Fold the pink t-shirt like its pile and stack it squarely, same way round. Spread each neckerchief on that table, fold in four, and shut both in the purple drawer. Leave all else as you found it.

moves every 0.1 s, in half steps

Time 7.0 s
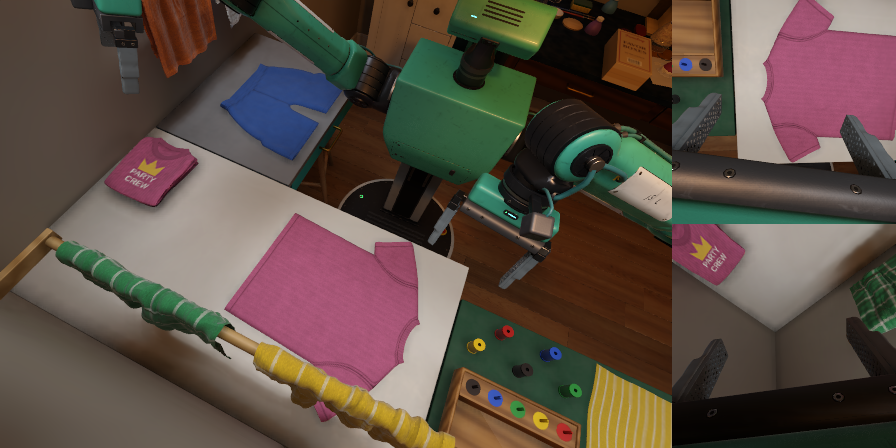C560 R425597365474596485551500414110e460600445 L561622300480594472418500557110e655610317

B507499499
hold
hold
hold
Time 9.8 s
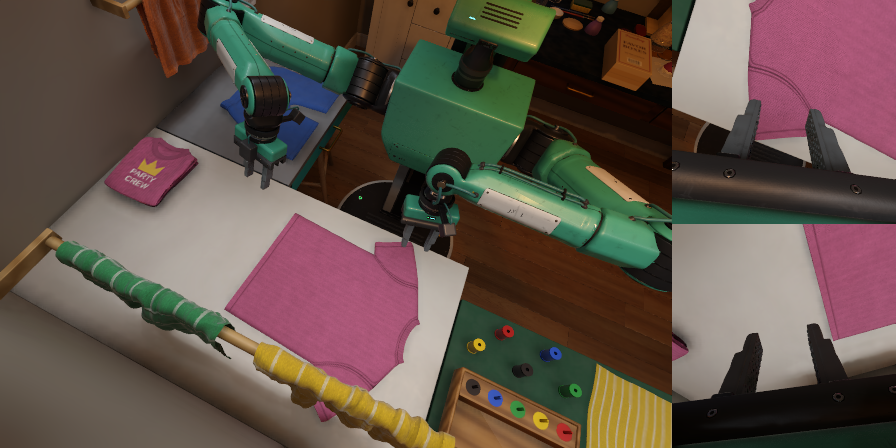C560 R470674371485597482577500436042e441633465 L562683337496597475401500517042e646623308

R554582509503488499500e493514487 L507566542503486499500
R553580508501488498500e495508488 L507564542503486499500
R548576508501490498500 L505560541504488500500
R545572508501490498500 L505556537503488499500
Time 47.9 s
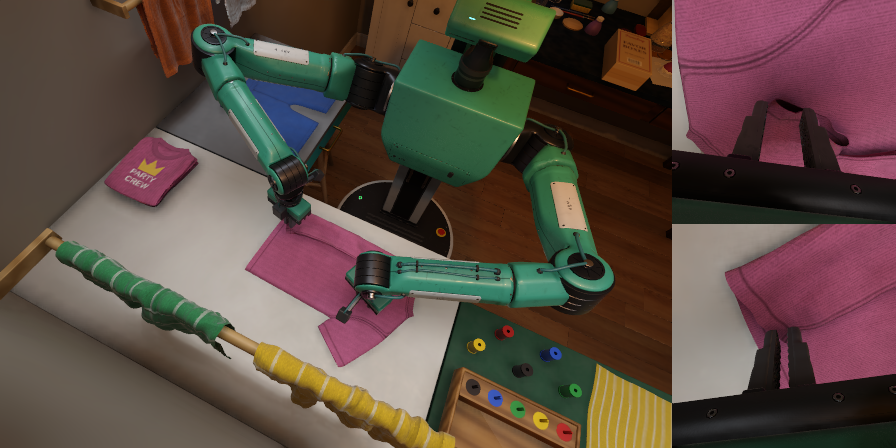C560 R487718369500600500576500436008e439642446 L538716315509599507436500577031e624646305

R502492496499510502526 L498492492499508502506
R499484493499522502500 L492488482498516504500
R494484490500526500500 L490488476497520505500
R490490485500528500500 L489492474497524505500
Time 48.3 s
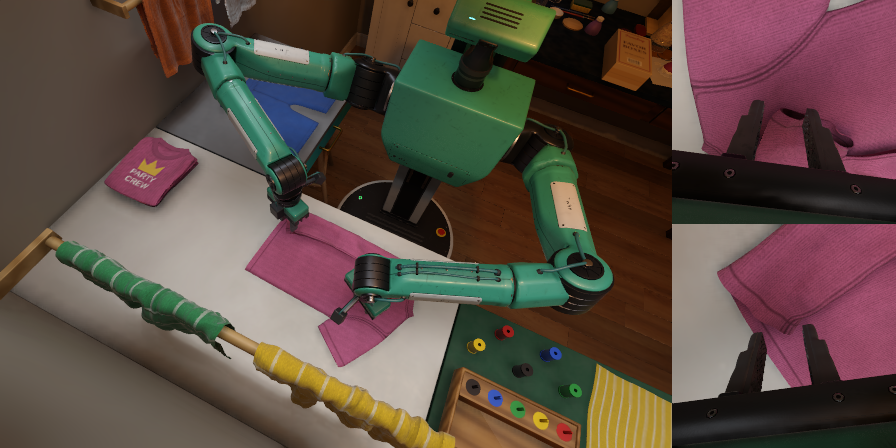C560 R485716367499600500565500424034e439641445 L536714310507600505445500584037e623646305

R486492479500530500500 L488494471497526505500
R482492474500532500500 L488494471498528504500
R478492468498534499500e506488480 L489494469497530505500
R474494464498534499500e506490476 L487494468497532505500e490502502
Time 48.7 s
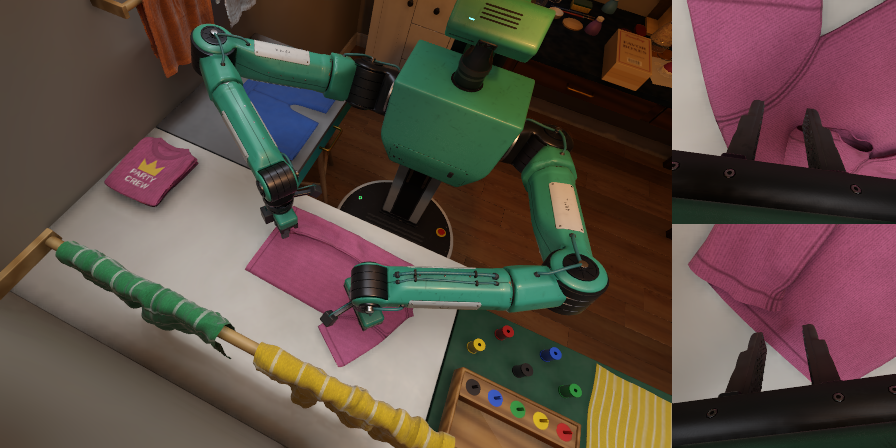C560 R481714360500600500545500411034e439640442 L532713304505600502465500594037e622647305

R471494462500534500500 L489494469497532505500
R470496459500536500500 L487494468497532505500
R468494458499536502500 L487496468500532504500
R470494459499536502500 L489496469500530504500
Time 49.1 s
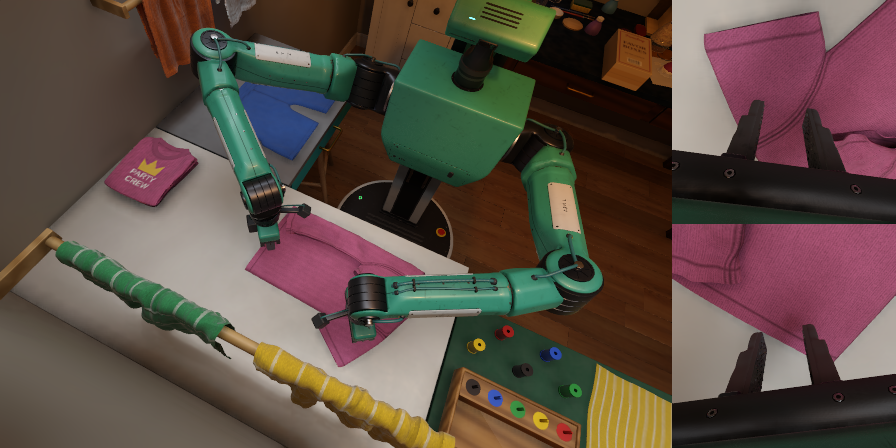C560 R473714351500600500519500402034e440639437 L529712296502600501489499599037e621648305

R474496464500534500500 L490498472498530504500
R477496467500532500500 L491496475499530502500
R481496472499532502500e508490477 L490496476499528502500
R484498478499532502500 L493498478499526502500e486504504
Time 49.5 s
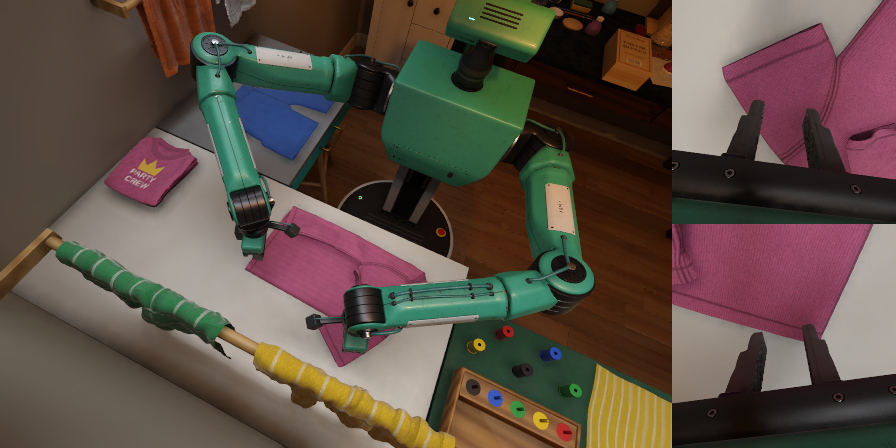C560 R468714345500600501497501400034e442638432 L527712291501600500509500600037e619650306

R489498483499530502500 L494500481499526502500e486504504
R491502486500526500500 L493502483499524502500e486508504
R493510487498526499500 L494510486500524500500
R495514488498526499500 L497514485500522500500
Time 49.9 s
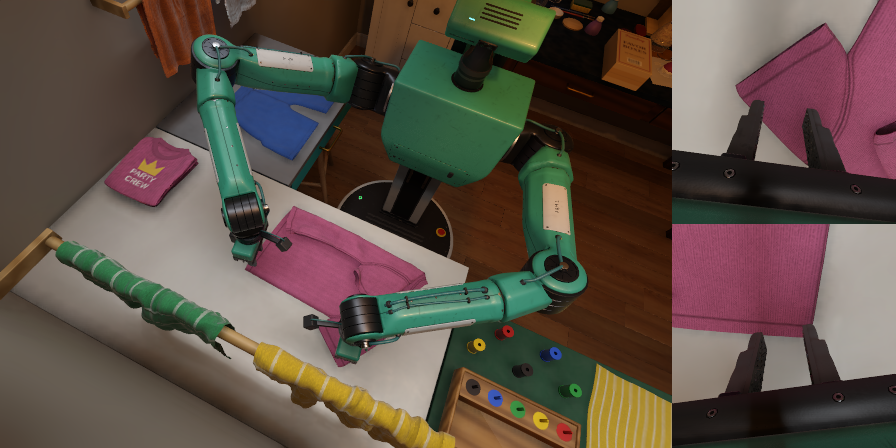C560 R466716341500600500473500404034e442638429 L525714287500600500530500596037e616651306

R496516491500524500500 L498518487500520500500
R497518494500522500500 L498518487500520500500
R498520495499522502500 L497520489500520500500
R499520497499520502500 L498520492499516502500
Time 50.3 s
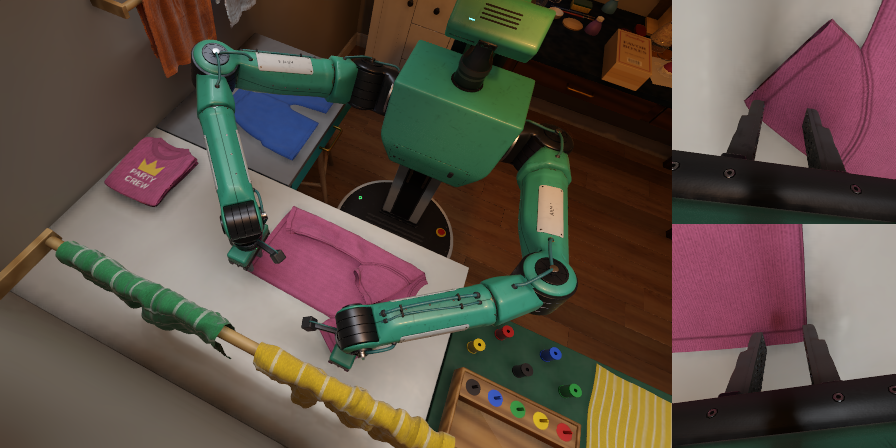C560 R465720339500600500457500410034e443640427 L524719284500600500544500590037e614655307

R501510498500512500500 L499512497499510502500
hold
hold
hold
R502498501
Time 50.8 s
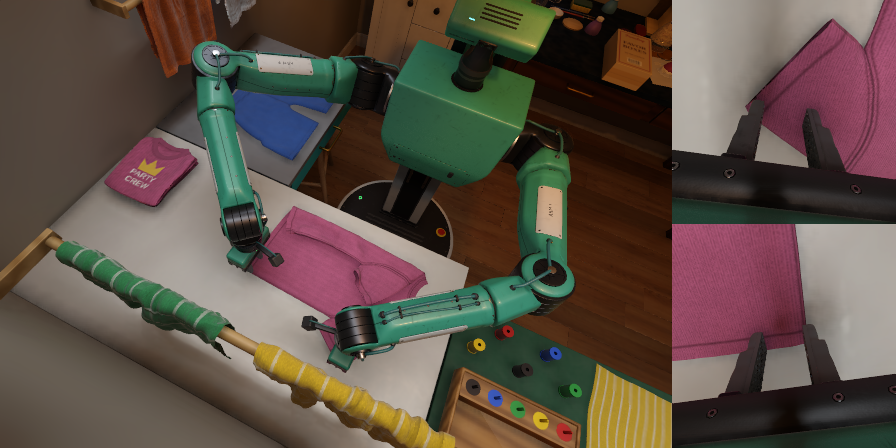C560 R465721339500600500454500411034e443640426 L524720284500600500546500589037e614656307

R502500501
R504506505 L504504500
R504512509 L504512500
R506514510 L504516500
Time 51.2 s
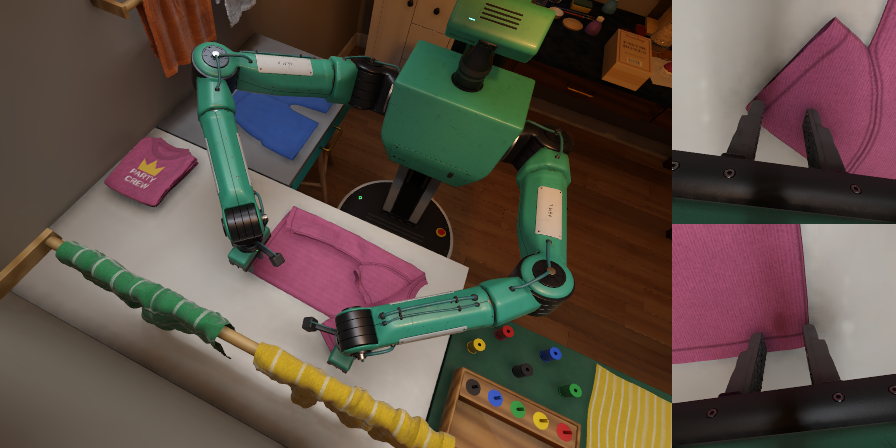C560 R465723340500600500454500411034e442641427 L524722283500600500546500589037e614657307

R506512510 L504514502
R506506506 L504508502
R504500502
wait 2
R502500501 L502500501
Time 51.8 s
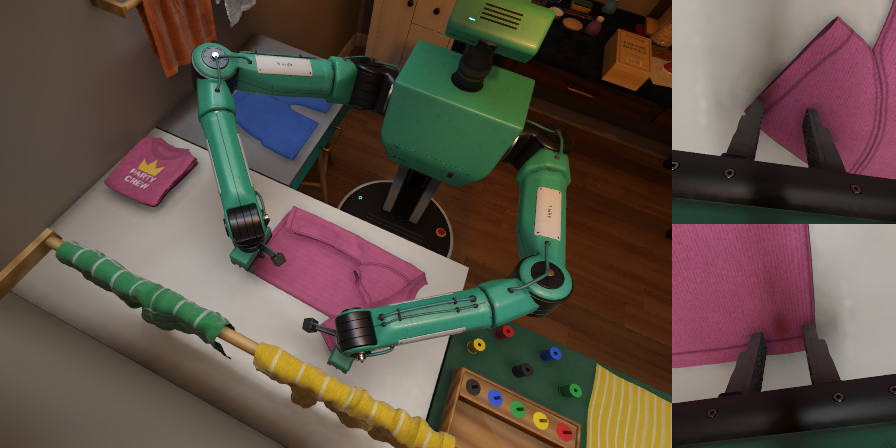C560 R465725341500600500454500411034e442642427 L524723283500600500546500589037e614658306

R502502501 L502502501
R502504501 L502504501
R502504501 L502506501
R502504501
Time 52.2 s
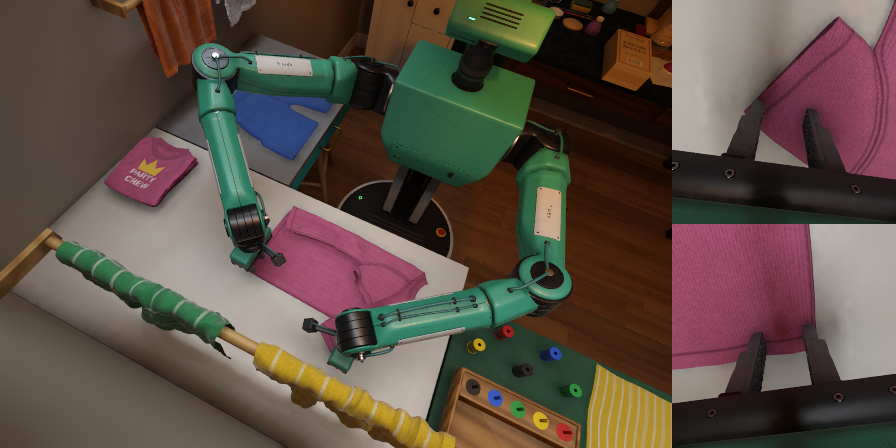C560 R465725341500600500454500411034e442642427 L524724283500600500546500589037e614658307

hold
hold
R502506501
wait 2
R504504502500502500490 L504504505501500498490
R505504507 L505506507
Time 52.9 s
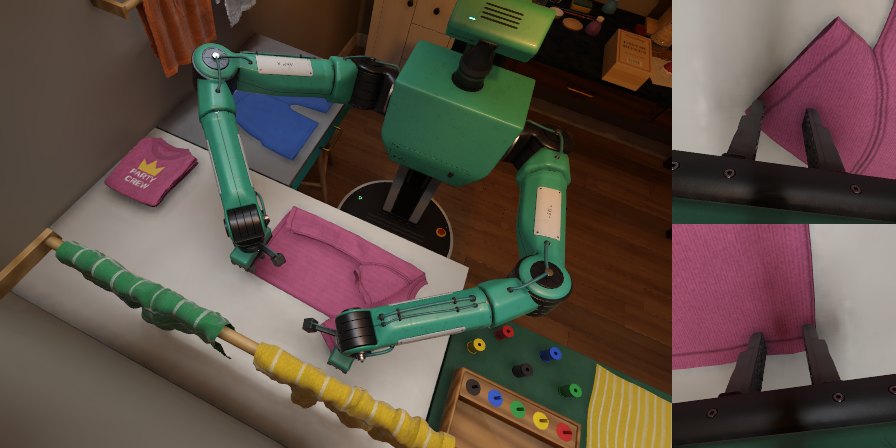C560 R465725341500600501453500411031e442642427 L524724284500600500546500589028e614659307

R506504510 L505506507500500500496
hold
L504506505
hold
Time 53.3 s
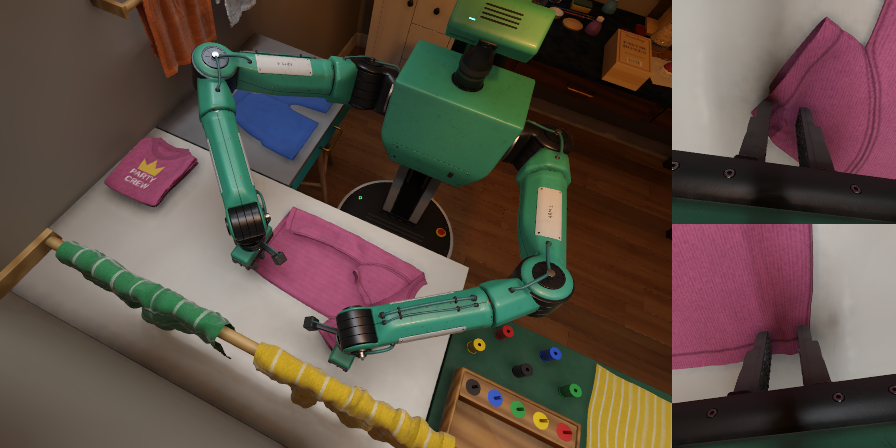C560 R466725342500600500453500412024e442642428 L525724284500600499546501589024e615658306

hold
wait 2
R503504504500498500490 L504506505501502498490
R505504507 L507504508
R506504510 L507504508
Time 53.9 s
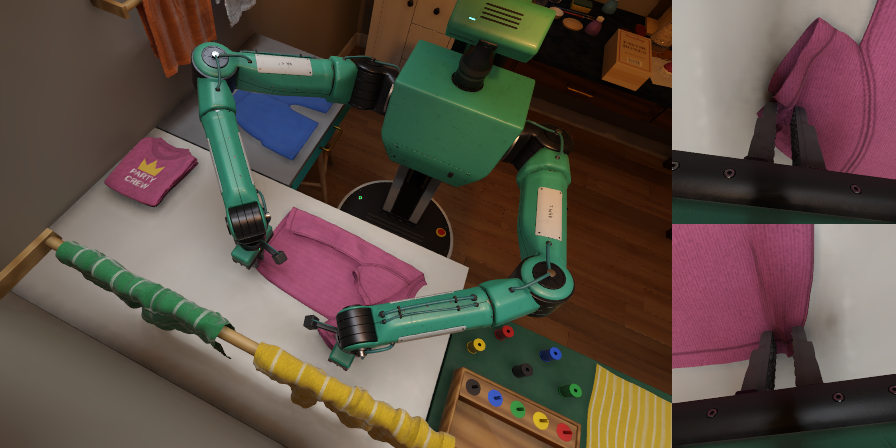C560 R466725343500600500454500411015e442642428 L525724285500600500546500589014e615658306

hold
hold
hold
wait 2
R503506506500500500493 L504506505502500501493
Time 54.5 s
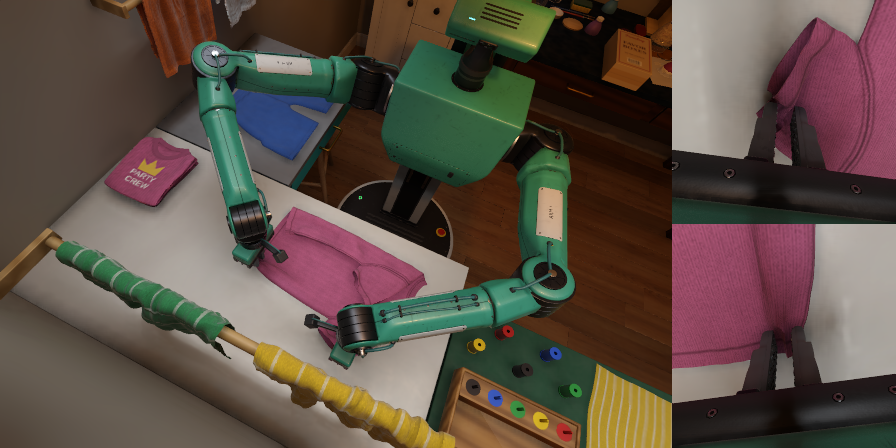C560 R466725343500600500454500411013e441642429 L525724285500600500546500589012e615658306

R504504509500500500493 L506506510502500501493
R504504509 L507506508
L506504506501500498495
hold
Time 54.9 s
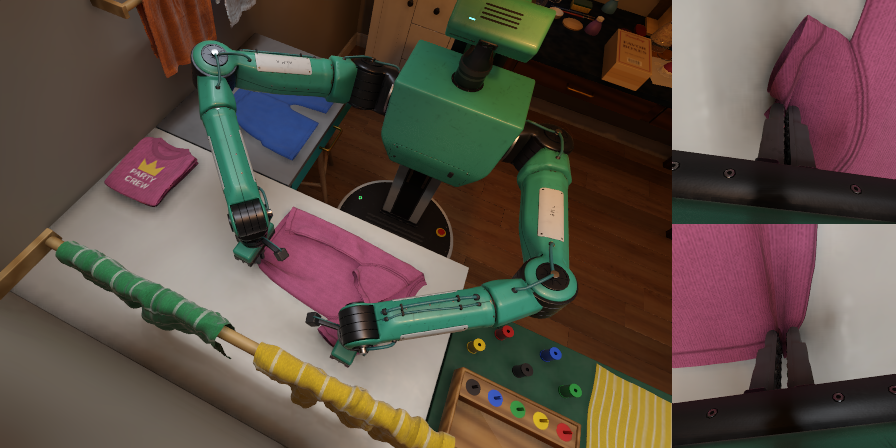C560 R467725344500600499454499411007e441642430 L526724287500600500546500589003e616658306

hold
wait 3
R503502504499500502500 L504496502497500501500
R503500504496500503500 L504486502494500503500
R504496505494500503500 L504474505491500504500
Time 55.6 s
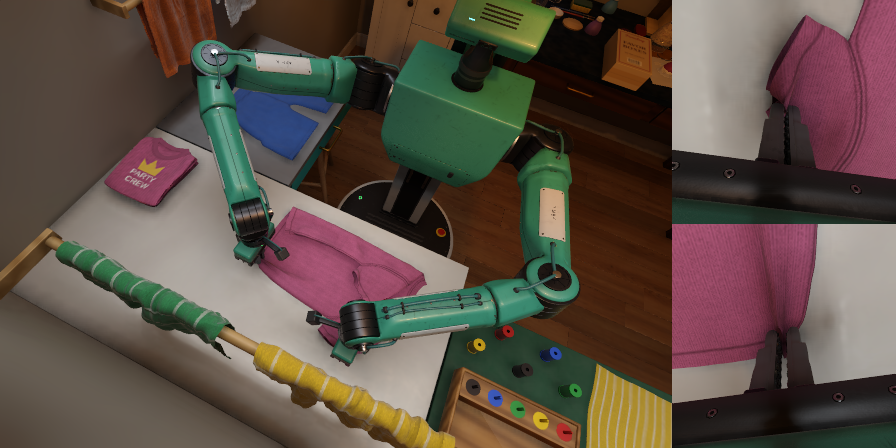C560 R467725344499600498454498411007e441642430 L526723287499600498546502589003e617657305

R503494506493500505500 L505468507491500504500
R503492506493500505500 L508464511491500504500
R504488505491502504500 L510464512490500506500
R504486505490500506500 L511464517490500506500
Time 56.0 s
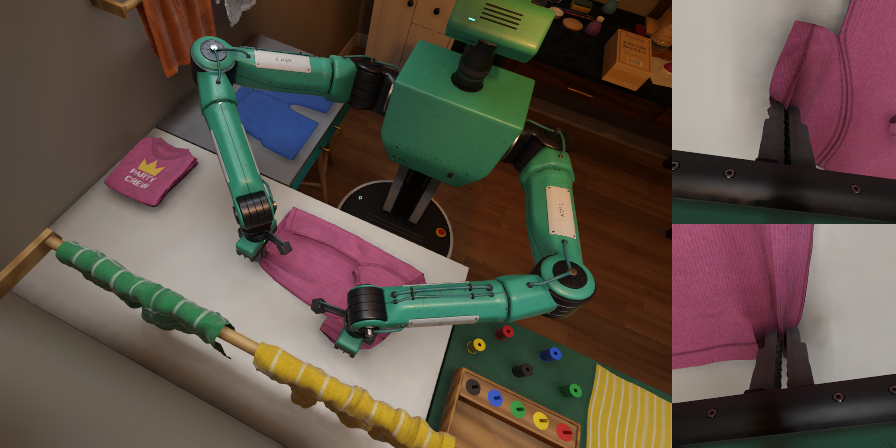C560 R467724345496600493454492412006e440642434 L527716288496600492546509588003e621653305

R504486505490500506500 L514462521490500506500e522470498
R505488507488500505500 L516462525487500507500
R507488508488500505500 L518462530487500507500
R506488510490500506500 L521464536487500507500
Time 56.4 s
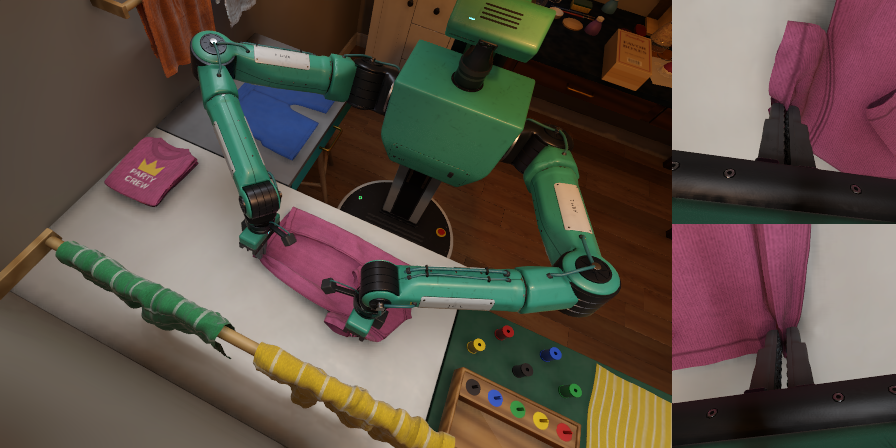C560 R468721346492598484454482413006e439642439 L530708294491598482545520587003e627646304

R506488510489500508500 L522466539487500507500
R507488513487500507500 L525472543487500507500
R507488513487500507500 L527474546485500508500
R507490513487500507500 L528480549485500508500e521474502
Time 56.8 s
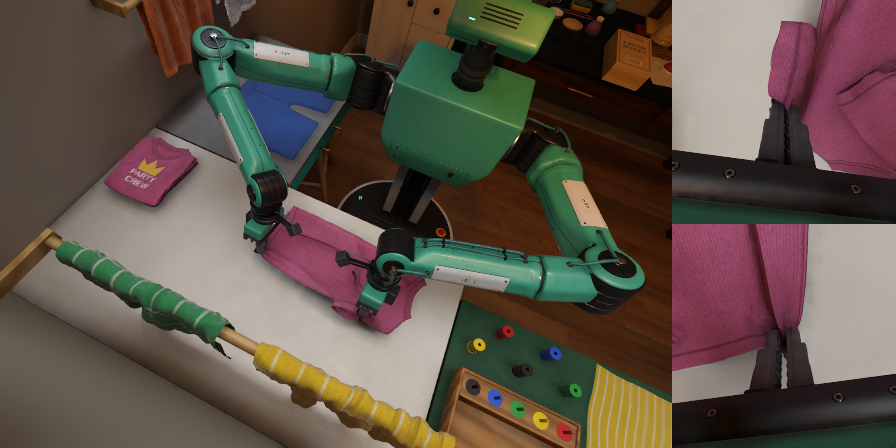C560 R469719349487596475455472415006e439642444 L535701303485595471544532584003e634640304

R510492512487500507500 L530484550486500509500e518472505
R509494514487500507500 L530492550487500507500e514482503
R509494514487500507500 L528496549487500507500e508490502
R507496513487502507500 L528502549485500508500e504492502
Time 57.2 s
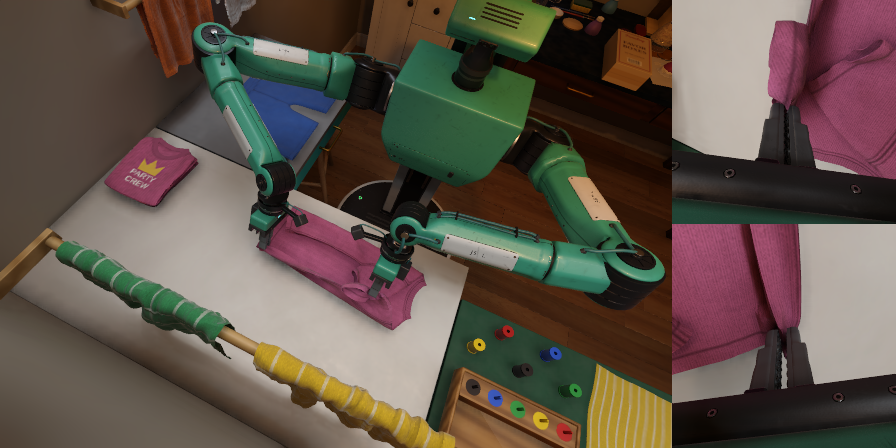C560 R470718351483593467457463418006e438644450 L540699313481591463542542580003e637635305

R508496511490502506500 L526506545487500507500e501492503
R507498508494500503500 L516506529494500503500e497498501
L507502508497500501500
hold
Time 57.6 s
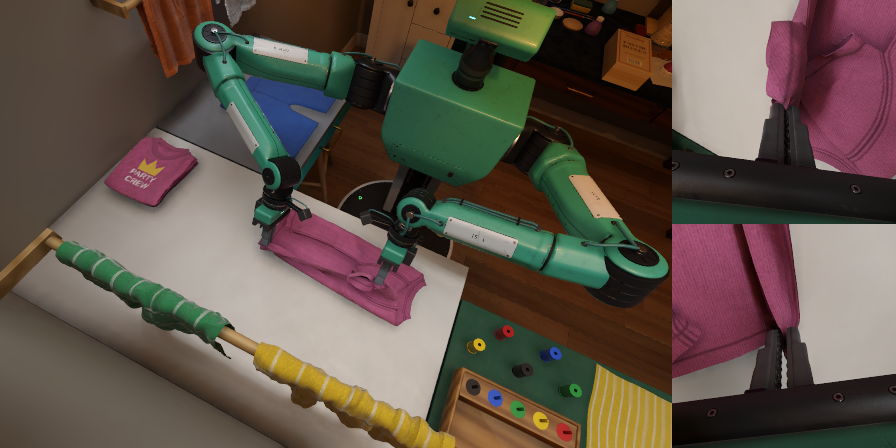C560 R471718353480590461458456421006e438645452 L543700320477587456540550577003e637634305

L502498501
hold
R502496501
hold
hold
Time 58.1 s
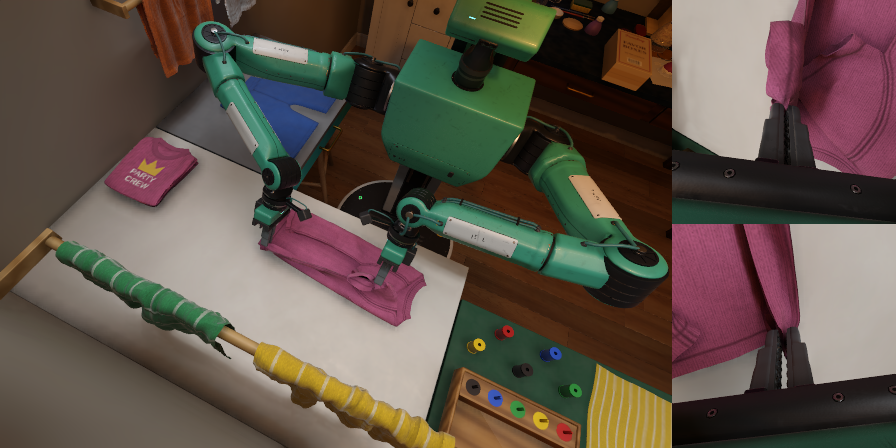C560 R471718353480590461458456421006e438645452 L543700320477587456540550577003e637634305

hold
R503500504495500504500 L510508515494500503500
R504500505490500506500 L518516530490500506500
R507502508487500507500 L521520536487500507500
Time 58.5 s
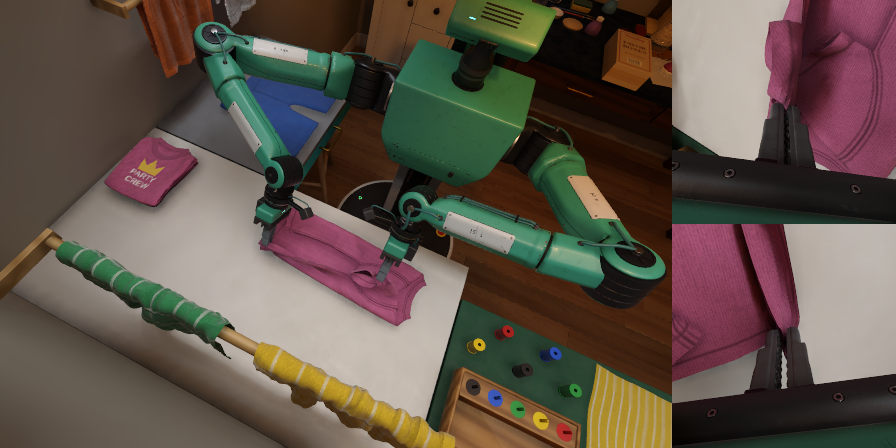C560 R471718353477587457459451423006e438646453 L545703324475584452539555574003e637634305

R507502508486500509500 L520522535486500509500
R505504507485500508500e496526516 L518524530486500509500
R505502507485500508500e496528520 L516524525487500507500
R504502509485500508500 L512526520488500505500
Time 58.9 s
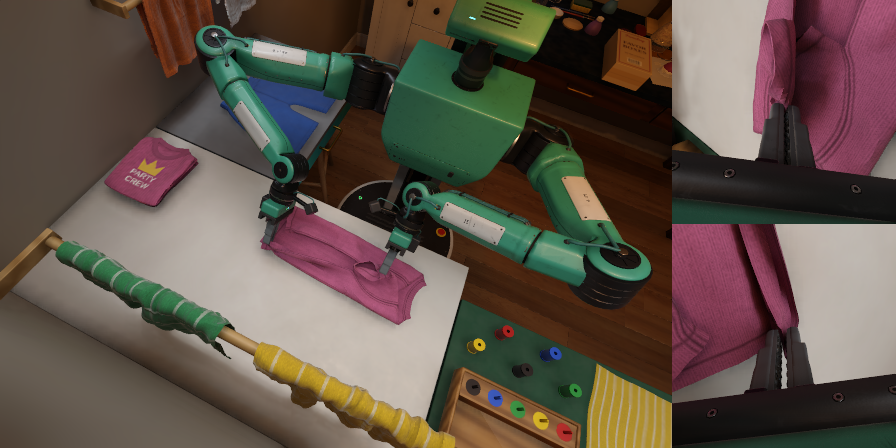C560 R472719355473581449462442428006e437650457 L548707330471578444536563569003e633636305

R507502508486500509500 L510526515488500505500
R507502508486500509500 L507524508490500506500
R505502507486500509500 L505522507491500504500e477514501
R505502507487500507500 L504520505491500504500e478510502
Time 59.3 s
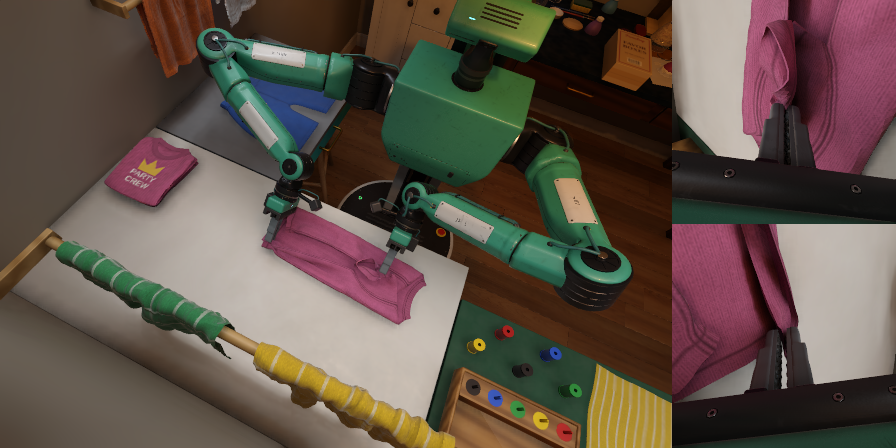C560 R473720356468574441466433435006e437654460 L549713332468572439533569564003e628640305

R505502507488498505500 L504518505494500503500e483510502
L504510505
R502498501497500501500
L503498499
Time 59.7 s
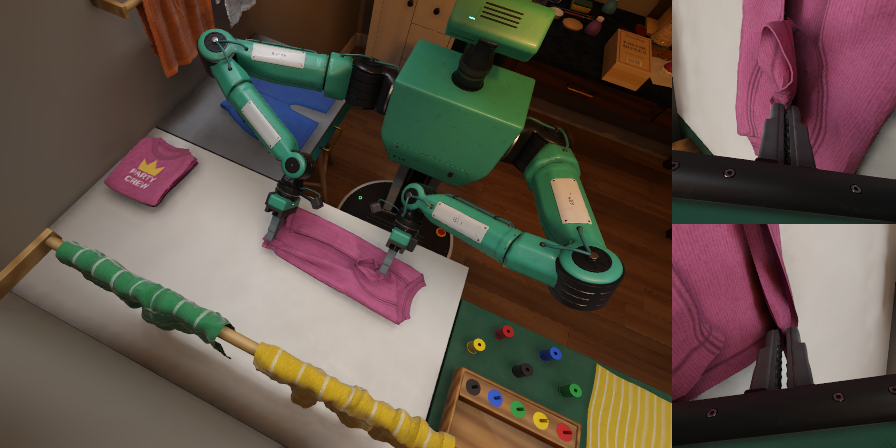C560 R473720357467570436468428438006e437655462 L550716333467570437532572562003e625641305

L503498499499500502500
hold
hold
R502496501499500502522 L502498501500500500528
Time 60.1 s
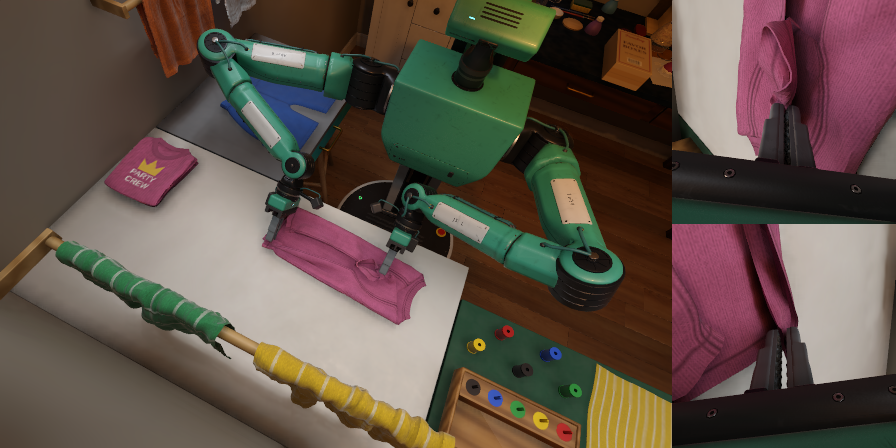C560 R473720357467570436468428438008e437656462 L550716333466570436532572562003e626641305

hold
R504496502 L502496501
R504494505503500499500 L504494502
R505490507505500498500 L505492507504500497500
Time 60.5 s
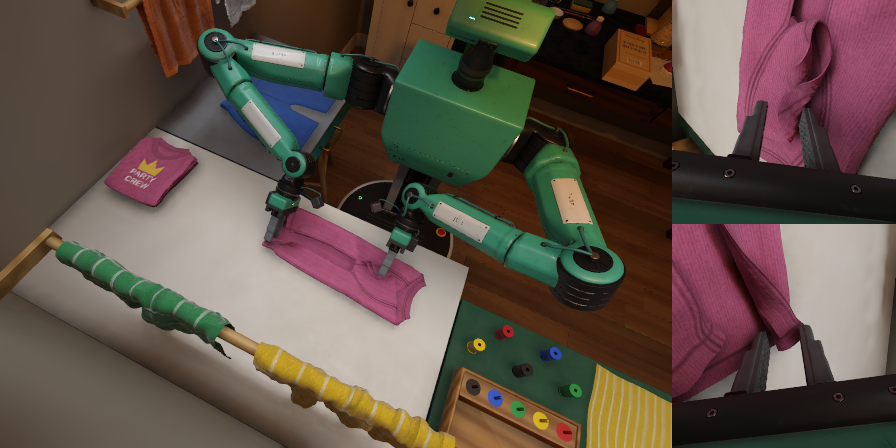C560 R474720358467570437468429438028e437655462 L550715333467570437532571562031e626641305

R509484516509500496500 L511488517507500495500
R514480525514500491500 L515484526512500495500
R514478530519500490500 L519480533515500492500
R514476530521500491500 L520480531516498491500
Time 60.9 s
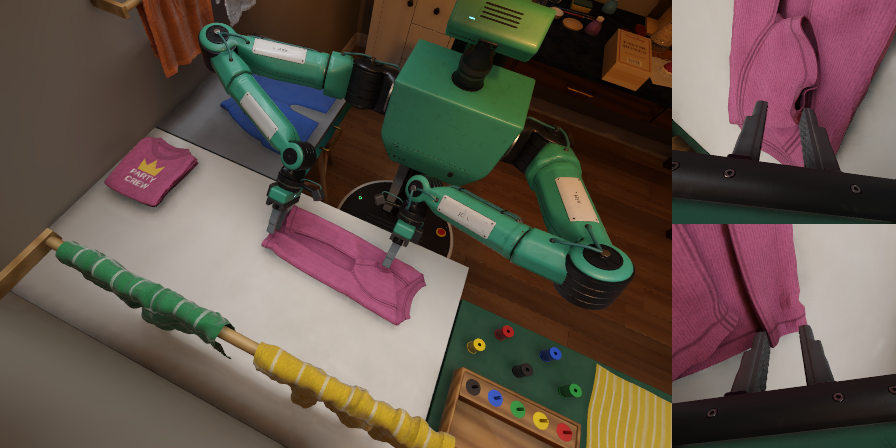C560 R475716362471578444464437431028e437653465 L552712338470576443535565568031e628639305

R513474527521500491500 L519478528517498489500
R512474524519500490500 L521476525519500490500
R510472524519500490500 L521474520521500491500
R509470521521500491500 L522474518521500491500
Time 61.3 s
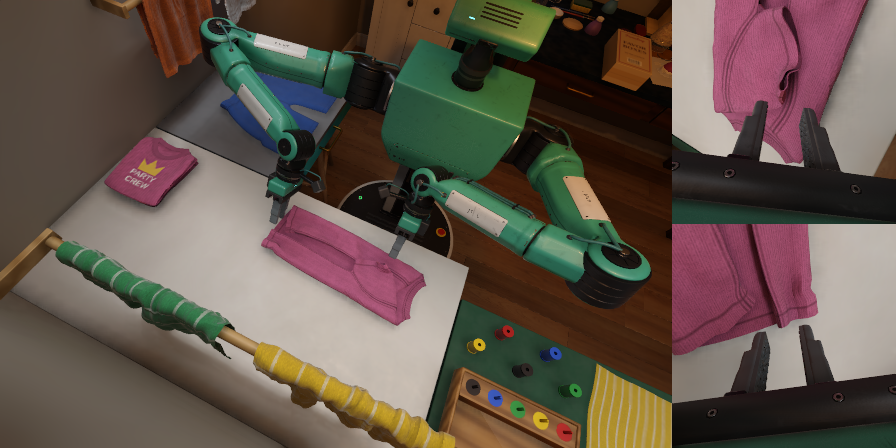C560 R478711367477587456460451423028e438651467 L556707343476586454539552576031e632637305

R508468520521500491500 L523472517520500488500
R506468519519500490500 L521472516522500489500
R506468519518500492500 L520472513522500489500
R508470515515500492500 L521474511519500490500e528492499
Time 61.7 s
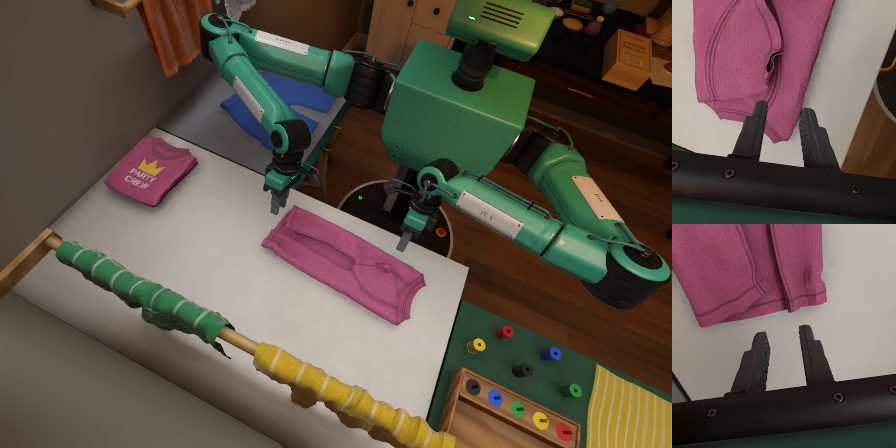C560 R479703372485594471457467416028e438648467 L561701347485594470544533584031e639635305

R506482510510500494500 L514484508512500495500e518492500
L505494503
hold
hold
hold
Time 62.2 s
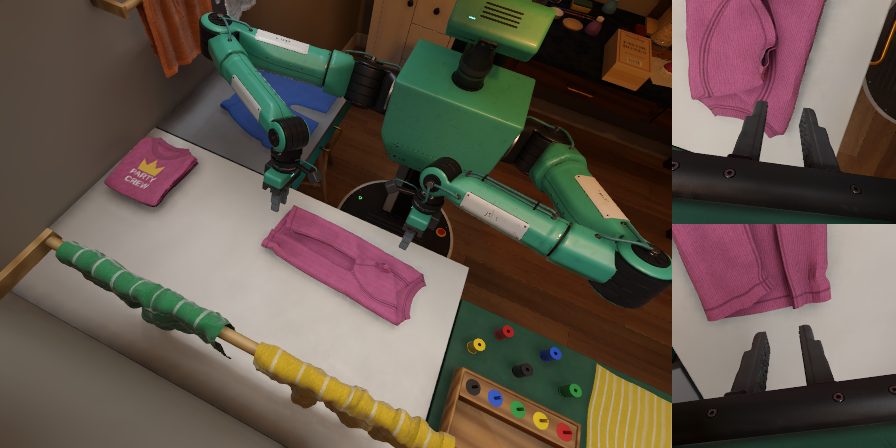C560 R479702373487596474456470415028e438647466 L562700347486595474544530585031e641634305

hold
hold
L504500500
hold
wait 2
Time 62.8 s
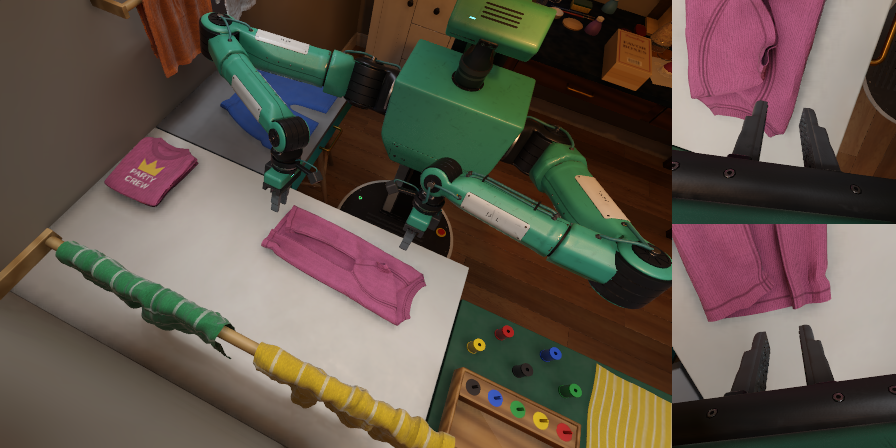C560 R479702373486596474456470415028e438647466 L562700347486595474544530585031e641634305

R519498476501488498506e501480469 L505498498503486499504
R538498450501476494500e502470437 L510500494506474501500
R546498439502472492500e503468427 L512500490508470502500
R548498440502470492500 L512500490507468504500
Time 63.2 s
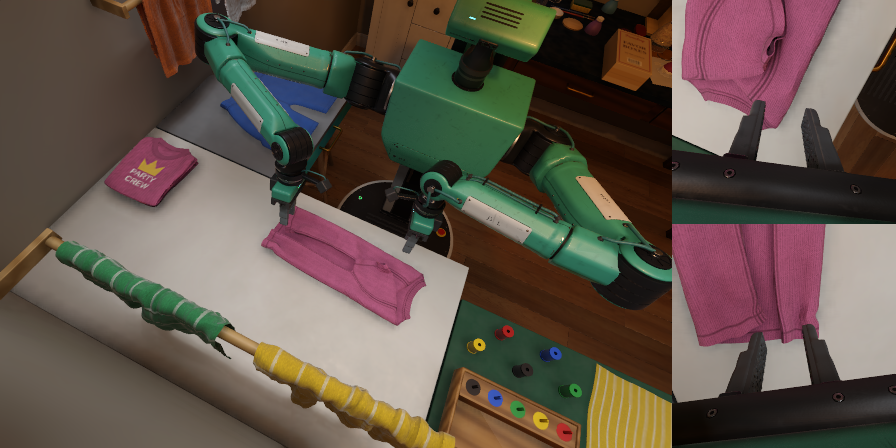C560 R487702362495596474470473408034e438641456 L564700345490597476527526593035e643634304

R549498442504468493500 L510502494505468503500
R551498443505468491500 L512502495505468503500
R554500441505468491500 L511502492506468506500
R554500441504468493500 L512504490506466506500
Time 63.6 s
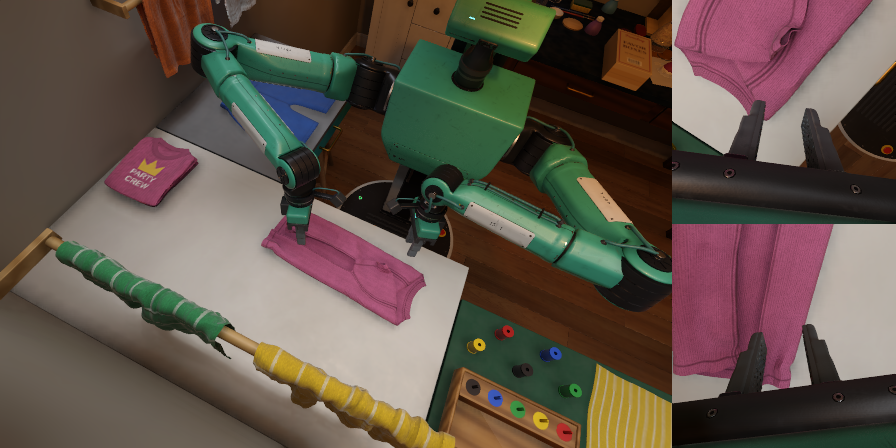C560 R498703349507597478492478403034e440638439 L566701344493597478503522598035e645636304

R555500443504468493500e520488420 L512506490506466506500
R555500443506468492500 L511506492506468506500
R556500446506466494500 L511506492505468507500
R558500447506466494500 L510506490505468507500
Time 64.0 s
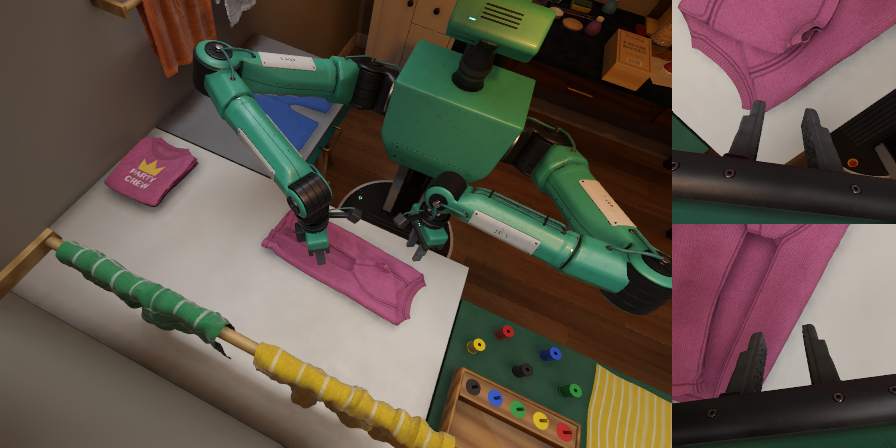C560 R508703338516597484512482402034e445636422 L568702342493598481480518596035e649638303

R560502451507468495500 L510508490505468507500
R558502454506468497500e537506418 L509508491505468507500
R558502459506468497500e541502422 L509508491502470508500
R561502462506468497500 L509508491502470508500
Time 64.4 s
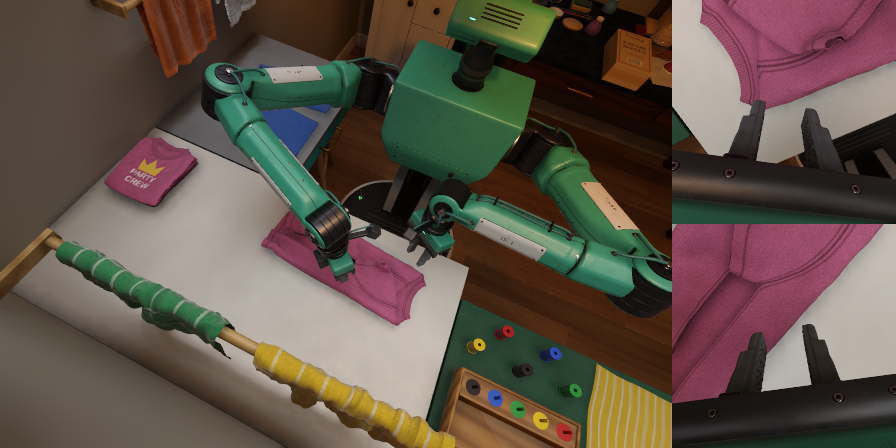C560 R522704326523597496538487409034e453637404 L570705339492598482454512588035e653640303

R562502465507468499500 L509510491502470508500e518504500
R560504468507468499500 L507510490502472508500e515502501
R560508473507470499500 L506510492501474507500e513514498
R559512475507470499500 L506512492501474507500e513516498
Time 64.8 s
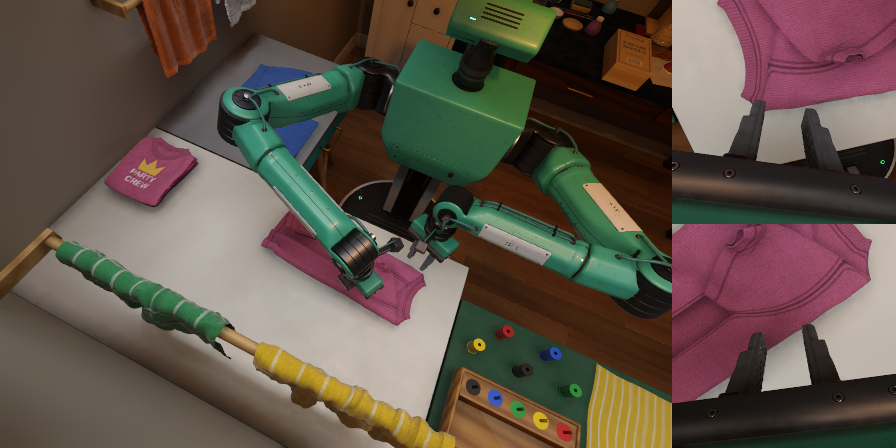C560 R534705320523597506557491418034e464639389 L571707337490598482438508578035e656642303

R556516476506472501500 L507514490501474507500
R556520476504472500500 L506516489501476507500
R554526479504474500500 L504518493499478506500
R552528480505474503500 L504520493498478508500
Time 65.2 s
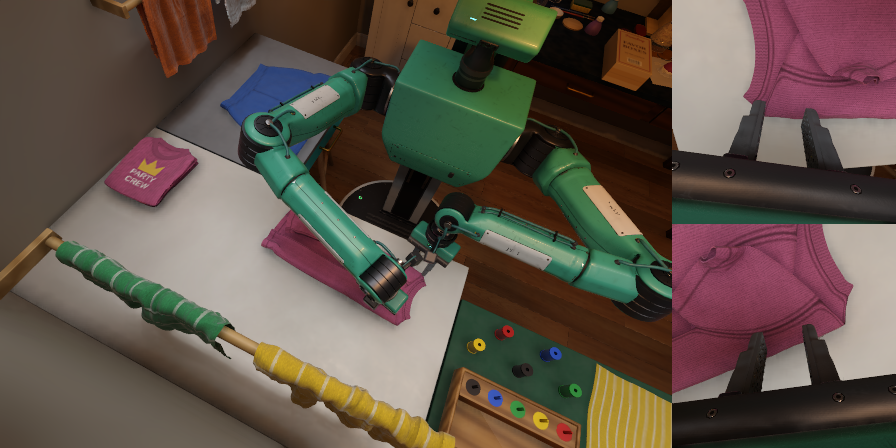C560 R546710314521597515573495432034e475643377 L572711335489597480424504565035e659644302

R549528481505476503500 L504522493499480506500
R548528482504476502500 L505524491499480506500
R546530486504478502500 L502522492499482506500
R541526488504480502500 L501520494497484505500
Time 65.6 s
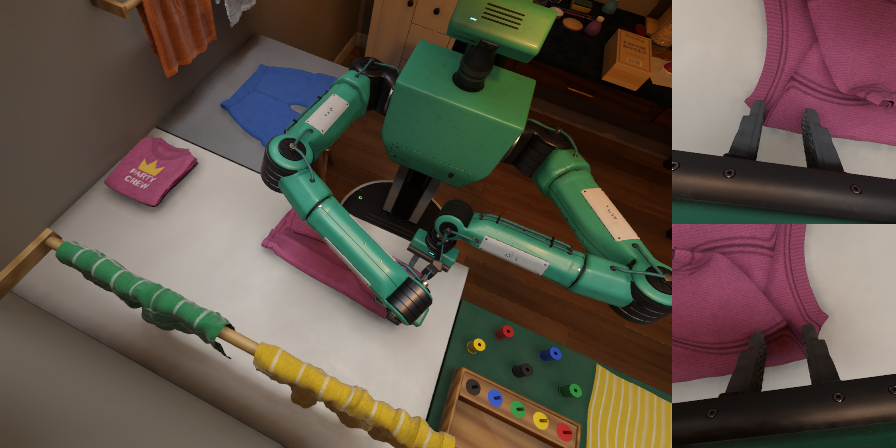C560 R558718310515596523585499448034e487649367 L573717332487597477414500552035e660649302

R526516494501488503500 L502510496498490504500
hold
R498498504498500499500 L498498504
hold
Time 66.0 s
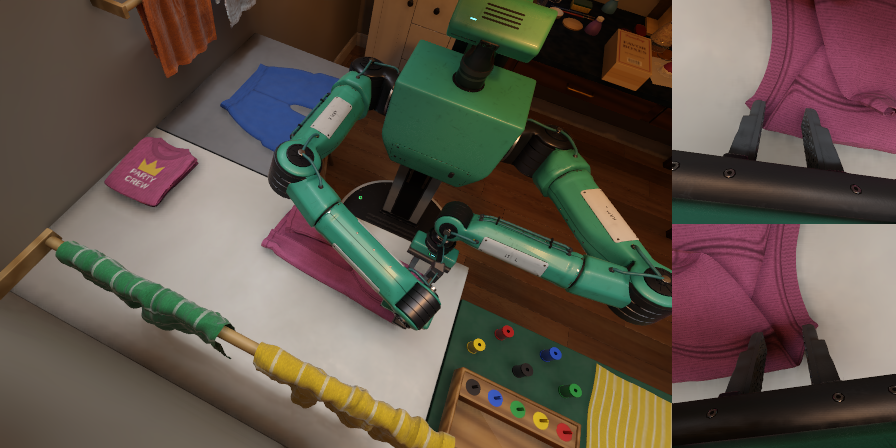C560 R560719309513596524587500451034e491650365 L573718332486596477413499549035e661650302

hold
hold
hold
R496498503 L496498503
hold
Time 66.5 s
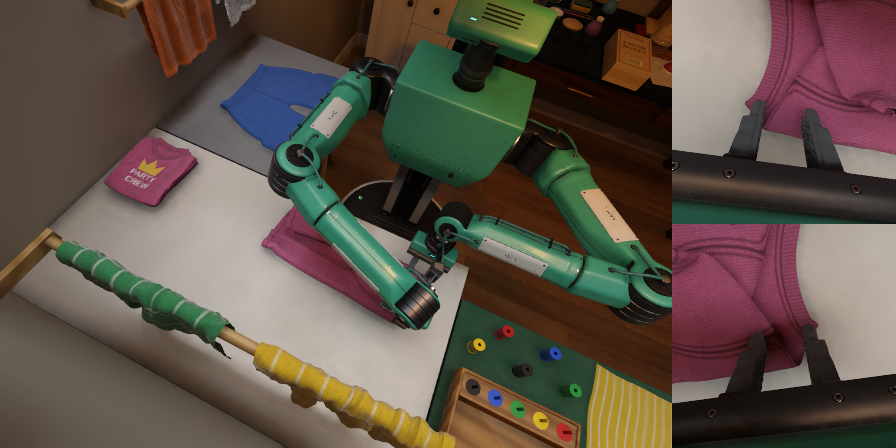C560 R560719309514596524587500451034e491650365 L573718332486596477413500549035e660650302

L498498504
hold
hold
R502506505501500503500e509498496 L499508502
R502514508503500504500 L500516500501500503500
